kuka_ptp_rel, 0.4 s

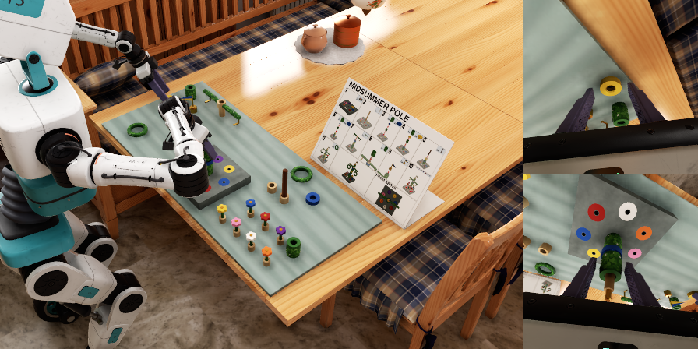R joints 97 48 -97 124 69 -71 60, 474 -131 133, 43 16 -89, -36 93 0, 56. L joints 89 66 -104 99 82 -49 12, 552 326 43, 40 -18 -90, 40 92 -1, 66. Torso joints 278. Base. Camera -152 -1432 1351, 40 62 -68, 84 -54 0

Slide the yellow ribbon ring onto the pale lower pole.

R: PTP_REL {A1 0.04, A2 -0.16, A3 0.05, A4 -0.09, A5 0.08, A6 -0.06, A7 0.05}
R: GRIP(60.2)
L: PTP_REL {A1 -1.61, A2 -1.74, A3 -0.12, A4 -2.28, A5 -0.19, A6 1.60, A7 -0.31}
L: GRIP(32.5)
